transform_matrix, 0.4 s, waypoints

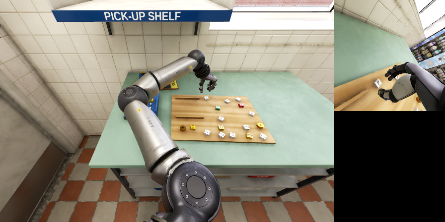R 116 -658 74, 0 1 -100, -71 -71 -1, 31, tips 12 18 104, 20 61 105, 5 61 105, -8 34 55. Base. Head -67 45. Camera 82 -78 464, 28 -65 -70, -92 -39 0
matrix: 0.705 -0.709 0.001 0.116 -0.709 -0.705 0.007 -0.658 -0.004 -0.006 -1.000 0.074; gripper: 0.031; thumb: 0.012 0.018 0.104; index: 0.020 0.061 0.105; middle: 0.005 0.061 0.105; ring: -0.008 0.034 0.055
base: 0.000 0.000 0.000
head: -1.168 0.778

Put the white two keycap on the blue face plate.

matrix: 0.592 -0.806 -0.003 0.102 -0.806 -0.592 -0.003 -0.666 0.001 0.004 -1.000 0.058
